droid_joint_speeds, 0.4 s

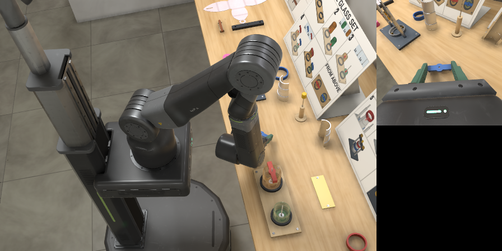R joints 18 55 118 100 51 8, 403 81 31, 43 66 -61, 83 -55 0, 59. Torso joints 473. Camera 332 -775 1226, -11 60 -79, 99 4 -11

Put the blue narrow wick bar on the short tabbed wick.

[0.25, -0.60, 0.07, -0.33, -0.09, 0.67, 0.55, 0.000]
